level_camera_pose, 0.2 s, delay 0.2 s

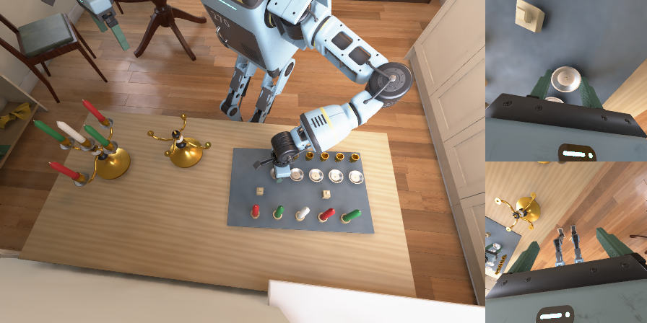R -392 433 613, 0 100 0, -72 0 69, 110. L 113 808 323, 1 100 -1, -12 1 99, 52. Base. Camera 837, -2 91 42, 100 3 0
R402608403500600500428500569110 L528702331501600499488501599052 B500500500

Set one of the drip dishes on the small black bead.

L525689331501600499474501597048
